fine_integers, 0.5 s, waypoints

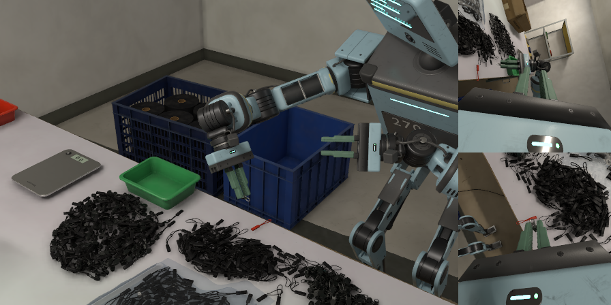R 670 -220 95, 14 58 -80, 97 -22 0, 10. L 570 -48 255, 58 -81 -3, -38 -31 87, 21. Camera 1502 514 865, -63 -59 -51, -68 73 -1
66995,-22041,9470,-20791,-16586,-6963,1039,57000,-4785,25460,16689,942,8737,2078

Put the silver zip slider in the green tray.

69757,-36438,9900,-26135,-10711,-7834,752,58390,-10085,18040,20937,-258,12606,2078
